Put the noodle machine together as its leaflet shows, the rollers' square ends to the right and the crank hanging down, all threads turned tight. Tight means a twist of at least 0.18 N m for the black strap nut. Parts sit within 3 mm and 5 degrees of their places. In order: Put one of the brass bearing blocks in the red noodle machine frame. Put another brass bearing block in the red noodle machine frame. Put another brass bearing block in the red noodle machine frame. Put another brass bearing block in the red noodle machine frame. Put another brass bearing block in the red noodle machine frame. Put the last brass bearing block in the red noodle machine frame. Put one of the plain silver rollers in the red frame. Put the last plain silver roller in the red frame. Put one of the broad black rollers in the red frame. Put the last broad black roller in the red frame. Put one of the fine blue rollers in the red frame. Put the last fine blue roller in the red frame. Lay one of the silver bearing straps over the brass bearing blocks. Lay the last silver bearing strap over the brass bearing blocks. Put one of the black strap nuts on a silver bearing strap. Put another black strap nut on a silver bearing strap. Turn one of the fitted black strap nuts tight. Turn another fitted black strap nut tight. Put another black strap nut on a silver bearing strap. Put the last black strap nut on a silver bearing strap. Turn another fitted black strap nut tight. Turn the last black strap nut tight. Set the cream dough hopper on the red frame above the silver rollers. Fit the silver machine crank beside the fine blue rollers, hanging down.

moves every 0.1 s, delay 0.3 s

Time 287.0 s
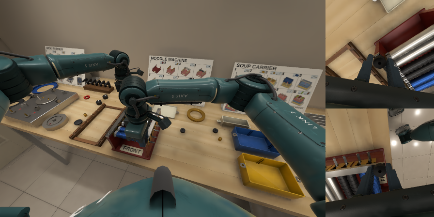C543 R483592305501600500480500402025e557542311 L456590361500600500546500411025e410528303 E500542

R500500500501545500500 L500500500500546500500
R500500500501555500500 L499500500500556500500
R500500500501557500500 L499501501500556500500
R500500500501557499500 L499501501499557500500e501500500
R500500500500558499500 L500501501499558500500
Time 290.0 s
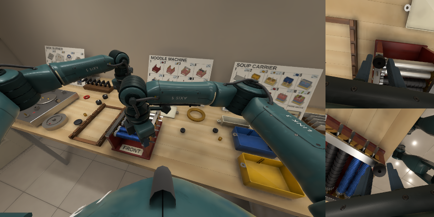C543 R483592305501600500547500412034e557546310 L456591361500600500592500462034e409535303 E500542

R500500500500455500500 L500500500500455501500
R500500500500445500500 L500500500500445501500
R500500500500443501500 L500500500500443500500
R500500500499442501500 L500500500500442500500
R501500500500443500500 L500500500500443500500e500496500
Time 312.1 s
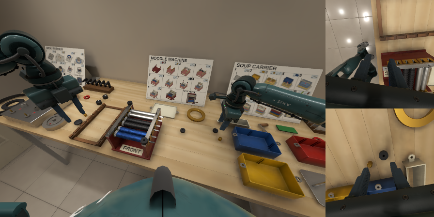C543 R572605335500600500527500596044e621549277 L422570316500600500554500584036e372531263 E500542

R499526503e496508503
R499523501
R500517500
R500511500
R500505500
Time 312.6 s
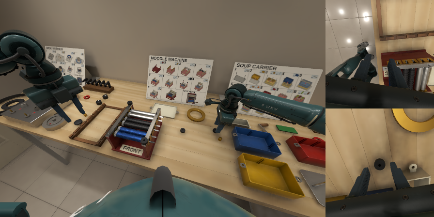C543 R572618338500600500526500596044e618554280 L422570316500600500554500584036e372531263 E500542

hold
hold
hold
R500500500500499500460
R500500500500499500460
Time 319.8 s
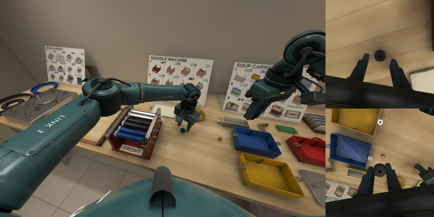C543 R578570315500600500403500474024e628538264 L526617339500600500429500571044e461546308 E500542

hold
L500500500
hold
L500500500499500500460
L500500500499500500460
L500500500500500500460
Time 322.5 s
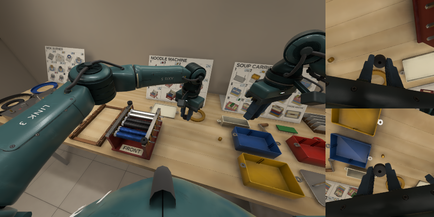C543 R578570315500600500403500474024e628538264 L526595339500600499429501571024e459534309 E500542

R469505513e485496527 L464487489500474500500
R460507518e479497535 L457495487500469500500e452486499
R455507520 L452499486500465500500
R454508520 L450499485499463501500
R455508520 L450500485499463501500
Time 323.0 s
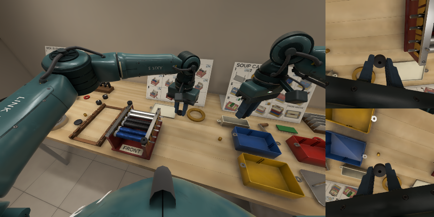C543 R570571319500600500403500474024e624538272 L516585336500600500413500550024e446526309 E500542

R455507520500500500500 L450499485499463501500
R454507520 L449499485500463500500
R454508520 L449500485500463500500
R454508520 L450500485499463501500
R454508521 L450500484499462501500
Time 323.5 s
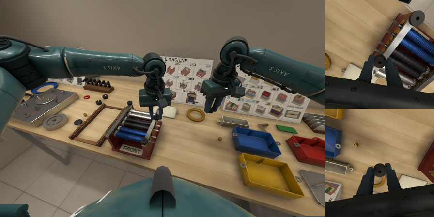C543 R545576330500600500403500474024e608538292 L490584328500600500401500484024e419521305 E500542

R455507521 L450499485500462501500e458498469
R454507520 L451499485500464500500e461499466
R455507520 L458499487500469500500
R457507520 L465500490500474501500
R463506518 L475500493499482501500
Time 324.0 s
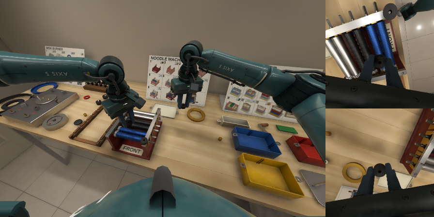C543 R520580341500600499403500474024e585539306 L463584319500600501435500424024e394520290 E500542

R469505514 L484500496499489500500
R478504510 L493500498500494500500
R487502507
R495501504
R499500501
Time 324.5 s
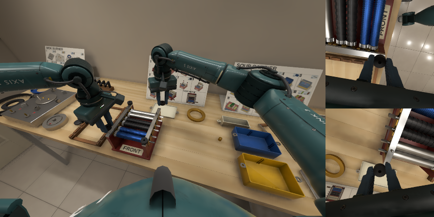C543 R497584351500600500403500474024e558539311 L446584314500600500474500404024e381522277 E500542

hold
hold
R500500500
R500502500 L499502500
R500504499 L498504500
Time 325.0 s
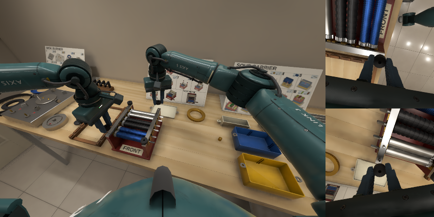C543 R495584352500600500403500474024e557539311 L446584314500600500475500403024e381522277 E500542

R500505498499500500500 L497505500500499500500
R500505498 L498505500
R501505498 L498506500
R501504498 L498505500
R500504498 L499505500500499500500
R500504499 L499505500
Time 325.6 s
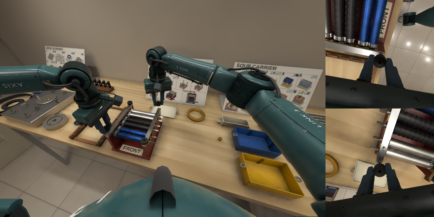C543 R495586352500600499403500474024e557540311 L445586314500600500475500403024e381523277 E500542

R500505499 L500506500
R500505499 L500506500
R500505500 L500505500
R501505500 L500504500
R500505500
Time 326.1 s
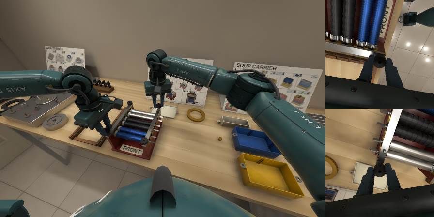C543 R495589351500600499403500474024e558541311 L444589314500600500476500403024e380524277 E500542

R500505501
R500498500 L500500500
hold
hold
hold
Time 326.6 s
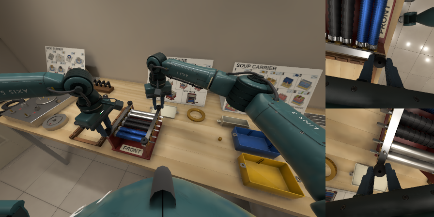C543 R495591351500600499403500474024e558542311 L444590314500600500476500403024e380525277 E500542

hold
hold
R500500500
R500503500
hold
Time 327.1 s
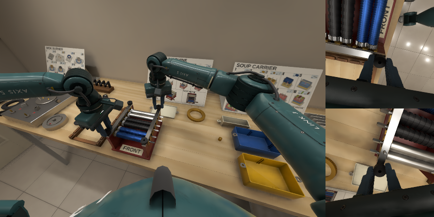C543 R495590351500600499403500474024e558542311 L444590314500600500476500403024e380525277 E500542

R500502500
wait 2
R500501500500524500500 L500500500500524500500
R500501500500544500500 L500500500500544500500
R500499500500533500500 L500499500500533500500
R500497500500512500500 L500497500500512500500
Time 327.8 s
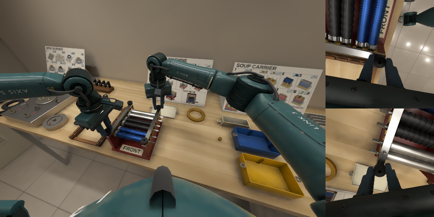C543 R495591351500600499403500474024e558542311 L444590314500600500476500403024e380525277 E500542

hold
hold
hold
hold
hold
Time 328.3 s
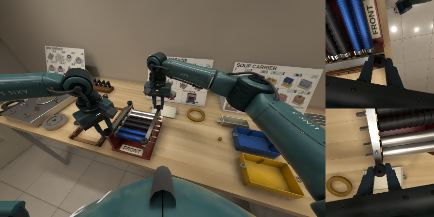C543 R495591351500600499402500517024e558543310 L444590314500600500437500422024e380526276 E500542

R500499500 L500499500
R500500500500504500500 L500500500500504500500
R500500500500523500500 L500500500500524500500e502498501
R500500500500544499500 L500500500500546500500
R500500501499554499500 L500500500500556500500
R500500501499557499500 L500500500500559500500
R500500501499557499500 L500500500500558500500e500501500
R500500501500557499500 L500500500500558500500
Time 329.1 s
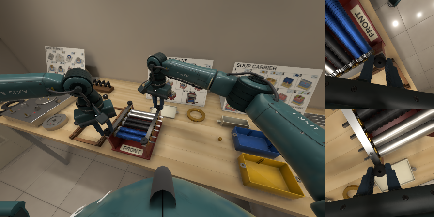C543 R495591351500600500418500558024e558543311 L444590314500600501409500458024e380526277 E500542

R500500501499557499500 L500500500500558500500
R500500501499557499500 L500500500500559500500e500501500
R500500501499557499500 L500500500500559501500
R500500501499557499500 L500500500500559501500
R500500501499557499500e497504500 L500500500500558500500
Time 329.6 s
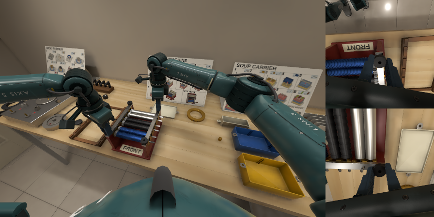C543 R495591351499600500521500598024e558544311 L444590314500600501428500569024e380528277 E500542

R500500501499556499500 L500500500500558500500
R500500501499557499500 L500500500500559501500e501499501
R500500501500556499500 L500500500500558500500
R500500501500557499500 L500500501500558500500
R500500501500557499500 L500500501500558501500
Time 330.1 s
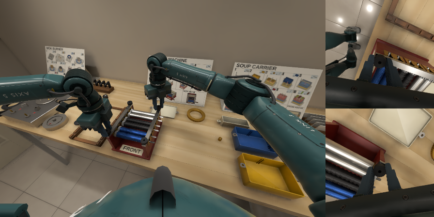C543 R495591351500600499592501539024e558545311 L444591314500600501518499598024e379529277 E500542

R500500501500557499500 L500500501500559501500e502500502
R500500501499556499500 L500500501499558500500
R500500501499557499500 L500500501499558500500
R500500500499557499500e497506499 L500500501500558501500e501500501
R500500500499556499500 L501500501500558501500
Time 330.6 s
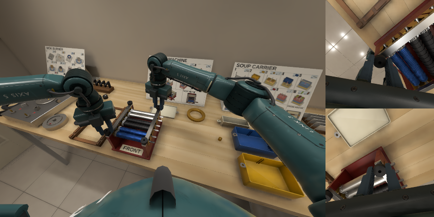C543 R495591351499600500572501430024e558547311 L444590314500600501598500518024e379530277 E500542

R500500500499553499510 L501501501500555500510
R500500501499533499500 L501500501500534500500
R500501500499512499500 L500500501500512501500
hold
R500500499499496500500 L500500499500496500500
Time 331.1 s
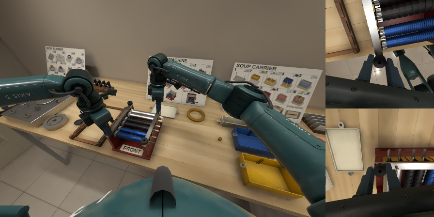C543 R495591351499600500490500400030e558549310 L444591314500600500574500433031e379531277 E500542

R500500500500475500500 L500500500500476500500e501496500
R500500500500454500500 L500500500500454500500
R500500500500445501500 L500500500500444500500
R500500500500443501500 L500500500500443500500
R500500500501443501500 L500500500501443500500e501496500
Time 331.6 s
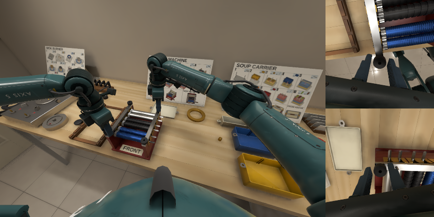C543 R495591351500600499521499402034e557548310 L444590314500600500591500459034e380530277 E500542

R500500500501443501500 L500500500501442500500
R500500500500443501500 L500500500500442500500
R500500500500443500500 L500500500500441500500
R500500500501443501500 L500500500500442500500e499497499
R500500500501442501500 L500500499500442500500
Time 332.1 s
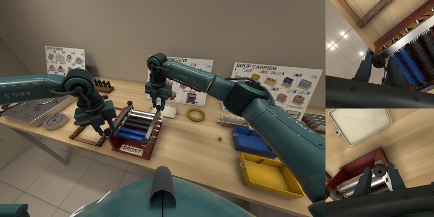C543 R495591351500600499596500472034e558546310 L444591314500600500579500561034e380529277 E500542

R500500500500443501500 L500500500501442500500
R500500500500443500500 L500500500501442500500e500497499
R500500500500443501500 L500500500500443500500
R500499500500443501500 L500500500500442500500
R501500501501443501500 L500500500501442500500e500496499
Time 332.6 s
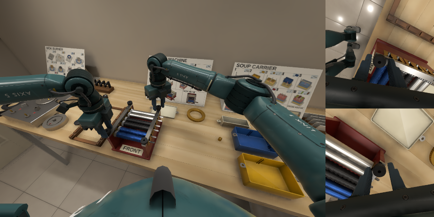C543 R495591351500600499571500571034e558545310 L444591314500600500483499598034e380528277 E500542

R500500500501443501500 L500500500501442500500
R500500499500443501500 L500500500500442500500
R500500500500443500500 L500500500500442500500
R500500501500443500500 L500500500500443500500e499497499
R500500500500443501500 L500500500500443500500
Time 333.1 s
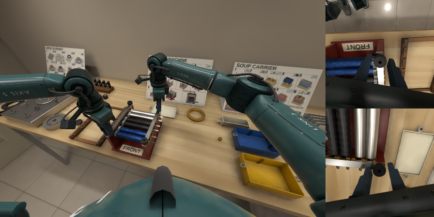C543 R495591351500600499471500596034e558543311 L444591314500600500405500530034e380527277 E500542

R500500500500443501500 L500500500500442500500
R500500500500443501500 L500500500501442500500e500496499
R500500500500443501500 L500500500501443500500
R500500500501443501500 L500500500500442500500
R500500500501443501500 L500500500500442500500e501497500
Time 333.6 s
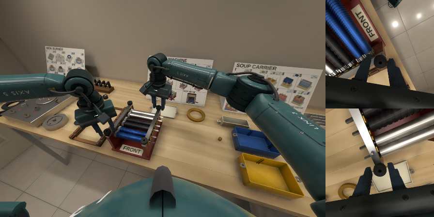C543 R495591351500600499405500531034e558543311 L444591314500600500422500438034e380527277 E500542

R500500500500447500500 L500500500500446500500
R500500500500466500500 L500500500500466500500
L500500500500488500500
hold
R500500500500500500500 L500500500
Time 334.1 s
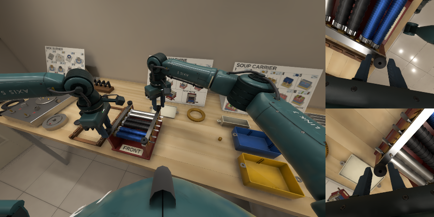C543 R495591351500600499423500436034e558542311 L444591314500600501512501401034e380525277 E500542

hold
R500500500500500500466 L499500500500500500466
hold
L500500500
hold
R501500500500504500500 L500500501500504500500
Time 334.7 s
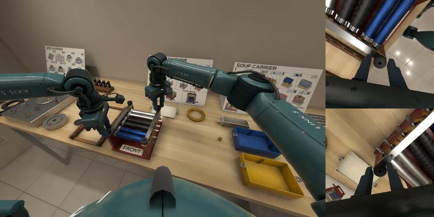C543 R495591351500600499426499433026e558542311 L444591314500600501516501401030e380525277 E500542

R501500500500524500500 L500500501500524500500
R501500500500546499500 L500500501500546500500e500500500
R501500500499555499500 L500500501500556500500
R501500500499557499500 L500500501500557500500
R501500500499558499500 L500500501500558500500
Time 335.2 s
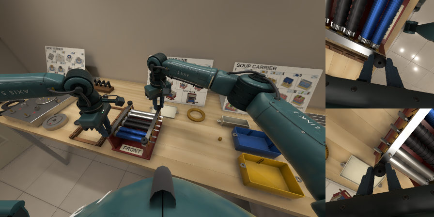C543 R495591351499600500407499462025e559542311 L444591314500600500481500402025e380525277 E500542

R501500500499557499500e499505500 L500500501500558500500e500500500
R501500500499558499500 L500500501500559500500
R501500500499558498500 L500500501500558500500
R500500500499557498500 L500500501500558501500
R500500500499557499500 L500500501500558501500e502500502
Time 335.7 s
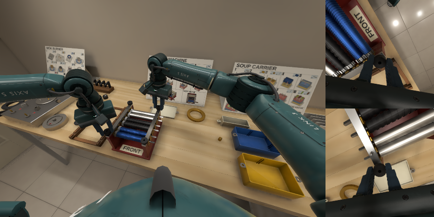C543 R495591351499600500416499554025e559543311 L444591314500600501408500461025e380526277 E500542

R500500500499557499500 L500500501500558500500
R500500500499557499500 L501500501500558500500
R500500501499557499500 L501500501500558501500
R500500501499558499500 L501500501500558500500e501500501
R500500501499558499500 L501500501500558500500
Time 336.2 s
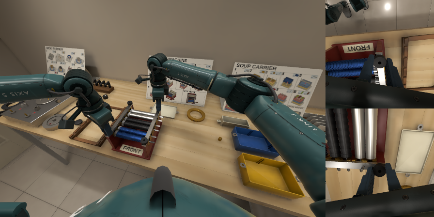C543 R495591351499600500508500600025e558544311 L444591314500600500422500563025e380528277 E500542

R500500501499557500500 L501500501500558500500
R500500501499558500500 L501500501500559500500e499501500
R500500501499557499500 L501500501500558500500
R500500501499557499500 L501500501500558500500
R500501501500558499500e499507500 L501500501500558500500e500501501
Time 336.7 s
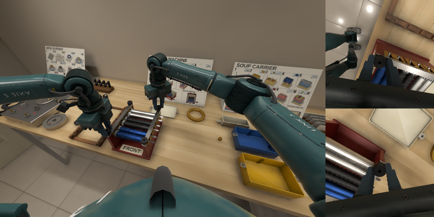C543 R495591351500600500595500530025e558545311 L444591314500600500530500595025e380529277 E500542

R501501501500557499500 L501500501500558500500
R501501501500557499500 L501500501500558500500
R501501501499557499500 L501500501500557500500e501500501
R501501501499558499500 L501500501500558500500
R501501501499558499500 L501500501500559500500
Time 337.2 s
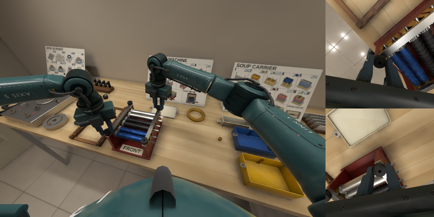C543 R495591351499600500572500431025e558548310 L444591314500600501598500518025e380530277 E500542

R501501501499553499510 L501500501500554501510
R501500501499533499509 L501500501500534501509
R500500500499512499500
R499500499
R499500499500496500500 L499500499500496500500e500496499
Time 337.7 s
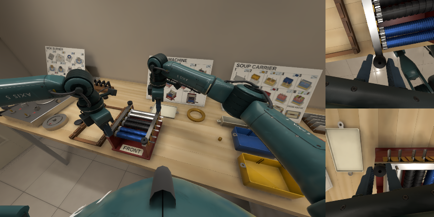C543 R495591351499600500490500400031e558549310 L444591314500600501574501433034e379531277 E500542

R500500500500475500500 L500500500500476500500e499497499
R501500500500454500500 L500500500500454500500
R500500500500445501500 L500500500500444500500e500498500
R500500500500443501500 L500500500500442499500
R500500500500443501500 L500500500500442499500
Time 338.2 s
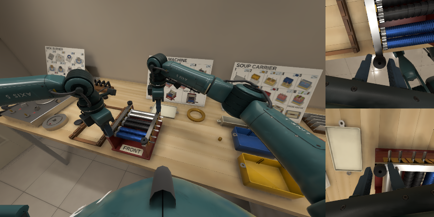C543 R495591351500600500510500401034e557549310 L444591314500600501586501449034e380530277 E500542

R500500500501443501500 L500500500500442500500e499497499
R500500500501443501500 L500500500500443500500
R500500500500443500500 L500500500500443500500
R500500500500443500500 L500500500500442500500e502497501
R500500500500443501500 L500500500500442500500
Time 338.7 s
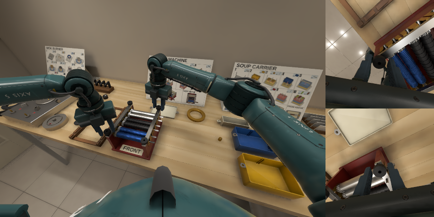C543 R495592351499600500592500462034e558547310 L444591314500600500585500553034e380530277 E500542

R500500500501443501500 L500500500500442500500
R500500500501443501500 L500500500500442500500
R500500500500443501500 L500500500501443500500e501497500
R500500501500443501500 L500500500501442500500
R500500500500443501500 L500500500500442500500
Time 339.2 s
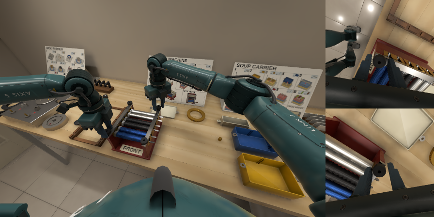C543 R495592351500600500578500563034e558545310 L444591314500600500493500600034e380529277 E500542

R500500500500443501500 L500500500500442500500e501495500
R500500500500443501500 L500500500500442500500
R500500500501443501500 L500500500500443500500
R500500500501443501500 L500500500500442500500
R500500500500442500500 L500500500500442500500e502497501
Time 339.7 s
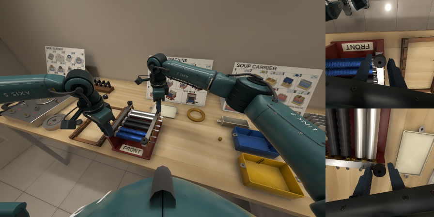C543 R495591351500600499471501596034e558543311 L444591314500600501405500530034e380527277 E500542

R501500500500443500500 L500500500500442500500
R500500500500443501500 L500500500500442500500
R500500500500443501500 L500500500500442500500e501496500
R500500500501442501500 L500500500500442500500
R500500500501443501500 L500500500500442500500
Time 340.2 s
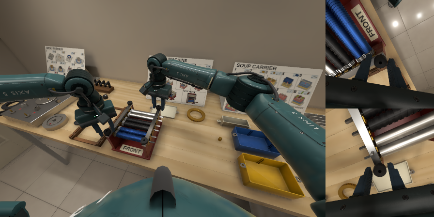C543 R495592351500600499405500531034e558543311 L444591314500600500421500438034e380526277 E500542

R500500500500447500500 L500500499500446500500
R499500500500466500500 L500500500500466500500
L500500500500488500500
hold
R501500500
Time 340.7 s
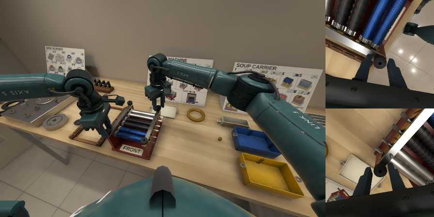C543 R495591351500600499425500434034e558542311 L444591314500600500515500401034e380526277 E500542

R501500500500500500466 L500500500500500500466
hold
hold
hold
R500500501500504500500 L499500501500504500500
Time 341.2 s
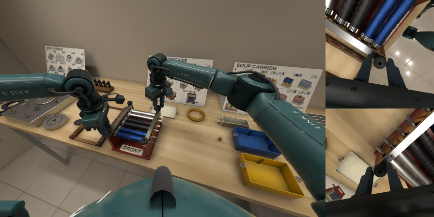C543 R495591351500600500426499433025e559542311 L444591314500600500516500401025e380526277 E500542

R500500501500524499500 L499500501500524500500e501498500
R500500501500546499500 L499500501500546500500
R500500501500555499500 L500500501500556500500
R501500501500557499500 L500500501500559500500
R501500501500557499500 L500500501500558500500e500500500
